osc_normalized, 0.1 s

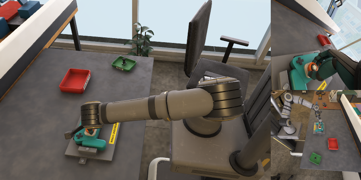R 475 115 944, 0 1 -100, 50 -87 -1, 25, tips 13 21 104, 20 59 105, 6 59 105. Base. Camera 263 524 1560, 8 -71 -70, -99 -13 1

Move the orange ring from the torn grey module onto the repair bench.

[-0.002, 0.006, 0.003, -0.002, 0.003, 0.174, 0.73, 0.000, 0.000, 0.000, 0.000, 0.000, 0.000, 0.000, 0.000, 0.000, 0.000, 0.000, 0.000]
